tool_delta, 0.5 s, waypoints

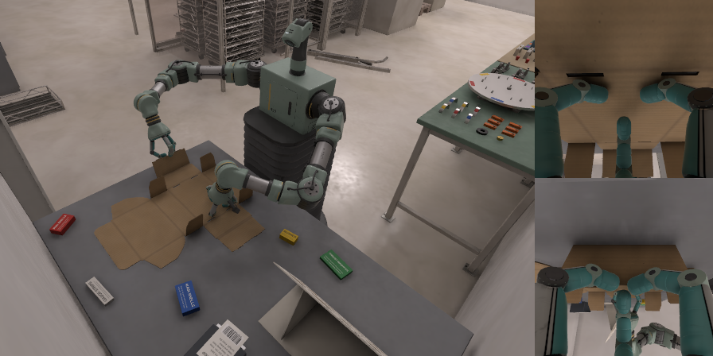R -375 910 1127, 38 83 -42, 92 -28 29, 15, tips 0 -14 126, 9 8 125, -17 9 131. L -151 968 901, -24 94 24, -32 16 -93, 40, tips 0 29 133, 24 -14 133, -24 -14 133. Base. Camera 976, 3 67 74, 100 -5 0

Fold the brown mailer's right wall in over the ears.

R507497549503508500514t500493507i512504508m498501501 L506501512500499500514t500503502i516494508m500500500 B500500501
